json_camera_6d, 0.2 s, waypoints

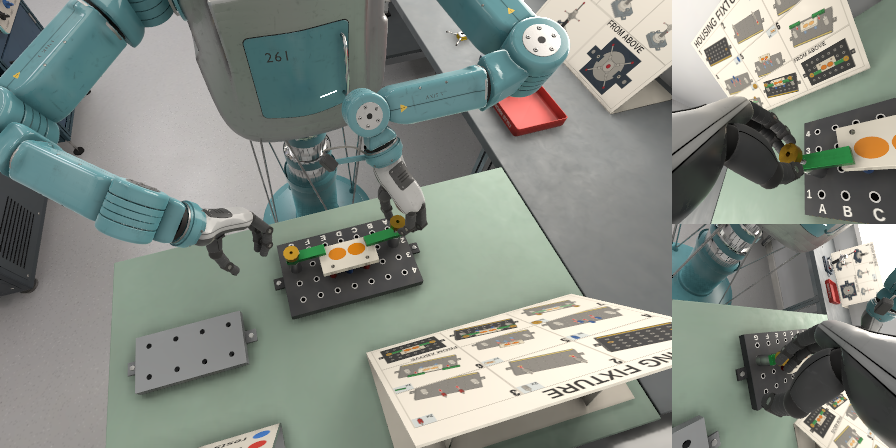R -155 59 643, 19 73 66, 68 -58 45, 41, tips 15 19 124, 24 75 125, 6 75 125. L 117 -6 703, 4 51 86, -71 -59 39, 22, tips 15 -28 124, 24 -65 125, 6 -65 125. Base. Camera 719, -4 -50 -86
{"right": {"position": [-0.155, 0.059, 0.643], "rotation": [-0.709, -0.365, 0.604, 0.680, -0.581, 0.447], "gripper": 0.041, "thumb": [0.015, 0.019, 0.124], "index": [0.024, 0.075, 0.125], "middle": [0.006, 0.075, 0.125]}, "left": {"position": [0.117, -0.006, 0.703], "rotation": [-0.708, 0.623, -0.332, -0.705, -0.595, 0.386], "gripper": 0.022, "thumb": [0.015, -0.028, 0.124], "index": [0.024, -0.065, 0.125], "middle": [0.006, -0.065, 0.125]}, "base": [0.000, 0.000, 0.000]}

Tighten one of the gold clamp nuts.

{"right": {"position": [-0.126, 0.050, 0.653], "rotation": [-0.881, -0.265, 0.392, 0.450, -0.727, 0.519], "gripper": 0.042, "thumb": [0.015, 0.019, 0.124], "index": [0.024, 0.075, 0.125], "middle": [0.006, 0.075, 0.125]}, "left": {"position": [0.117, -0.006, 0.703], "rotation": [-0.714, 0.620, -0.324, -0.698, -0.601, 0.389], "gripper": 0.007, "thumb": [0.016, -0.043, 0.120], "index": [0.023, -0.059, 0.124], "middle": [0.006, -0.057, 0.123]}, "base": [0.000, 0.000, 0.000]}
